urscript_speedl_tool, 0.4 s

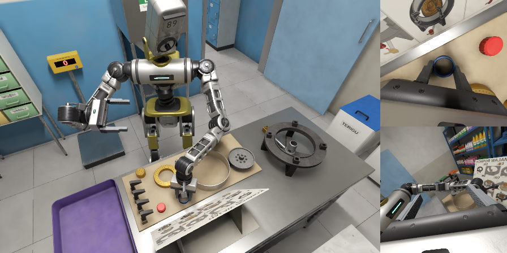R -250 544 599, 99 10 9, 6 28 -96, 110. L -34 920 455, -3 99 -14, -98 0 21, 49. Base. Camera 946, 0 71 70, 100 1 0

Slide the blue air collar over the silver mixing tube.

speedl(in_tool([0.000, 0.000, 0.000, 0.00, 0.00, 0.00]), a=5) # right
rq_move(0) # right
speedl(in_tool([-0.009, -0.033, -0.097, 0.02, 0.00, -0.18]), a=5) # left
rq_move(165) # left
set_base([0.000, 0.000, 0.000])
